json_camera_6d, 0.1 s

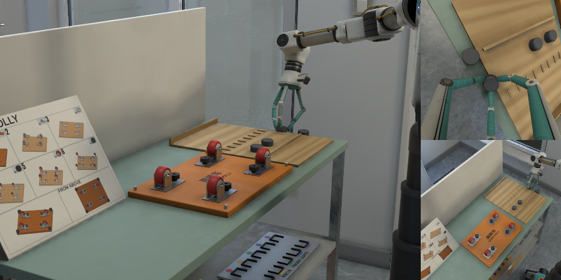R 256 -47 2405, -19 98 -8, -97 -20 -11, 34, tips 0 -23 199, 21 11 199, -20 12 199. Base. Camera 636, 0 -96 -27
{"arm": {"position": [0.256, -0.047, 2.405], "rotation": [0.126, -0.056, -0.990, -0.973, -0.200, -0.112], "gripper": 0.034, "thumb": [0.000, -0.023, 0.199], "index": [0.021, 0.011, 0.199], "middle": [-0.020, 0.012, 0.199]}, "base": [0.000, 0.000, 0.000]}

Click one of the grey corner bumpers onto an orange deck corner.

{"arm": {"position": [0.246, -0.060, 2.390], "rotation": [0.123, -0.042, -0.991, -0.975, -0.190, -0.113], "gripper": 0.020, "thumb": [0.000, -0.010, 0.195], "index": [0.004, 0.002, 0.193], "middle": [-0.003, 0.002, 0.193]}, "base": [0.000, 0.000, 0.000]}
